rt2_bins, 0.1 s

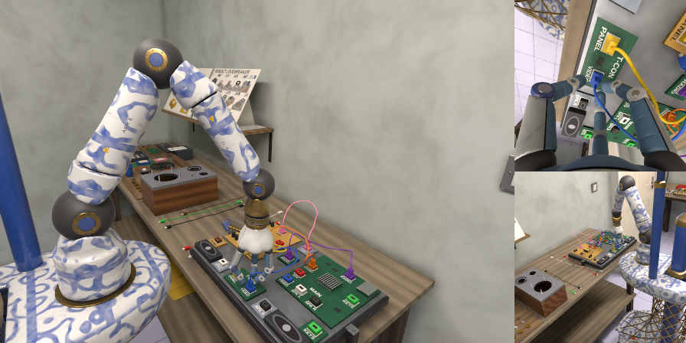R 389 -143 92, -2 2 -100, 99 -15 -2, 21, tips 0 -32 147, 10 6 147, -10 6 147. Base. Camera 17 -637 588, 57 75 -33, 80 -60 2

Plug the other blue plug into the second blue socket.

0 128 127 128 129 128 102 217 128 128 128 128 128 128 128 128 128 128 128 128
